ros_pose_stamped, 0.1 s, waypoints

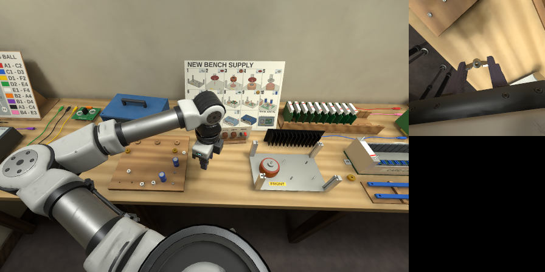R 585 -9 111, 0 1 -100, 91 -42 0, 37. Base. Head 0 48. Camera 249 0 608, 67 0 -74, 0 -100 0
pose: {position: {x: 0.5846, y: -0.0087, z: 0.1111}, orientation: {x: -0.842, y: -0.540, z: -0.003, w: 0.003}}
gripper: {position: 0.0371}
base: {forward: 0.0000, left: 0.0000, turn_left: 0.000}
head: {pan: -0.001, tilt: 0.839}

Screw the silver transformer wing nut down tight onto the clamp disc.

pose: {position: {x: 0.5905, y: -0.0686, z: 0.1141}, orientation: {x: -0.835, y: -0.550, z: -0.003, w: 0.001}}
gripper: {position: 0.0269}
base: {forward: -0.0003, left: -0.0004, turn_left: 0.000}
head: {pan: -0.003, tilt: 0.832}
